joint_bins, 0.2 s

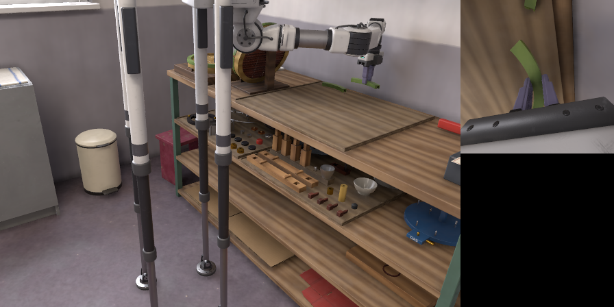R joints 24 88 -88 75 -93 90 -59, 842 138 916, 1 1 -100, 95 32 1, 19. Torso joints 668. Base. Camera -208 -1268 1365, 27 86 -44, 96 -29 2

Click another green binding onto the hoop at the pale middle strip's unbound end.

146 132 134 155 132 136 137 22 129 128 128 128
